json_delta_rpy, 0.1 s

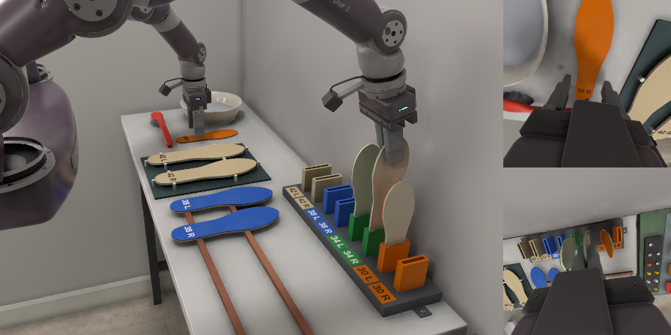R 658 -149 230, 26 1 -97, 0 -100 -1, 9. L 476 534 35, 0 1 -100, -1 -100 -1, 60. Base. Camera 169 -790 598, 30 84 -46, 94 -34 0

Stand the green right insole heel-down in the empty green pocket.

{"right": {"position": {"x": 0.1, "y": 0.3, "z": -8.0}, "grip": 0.00}}
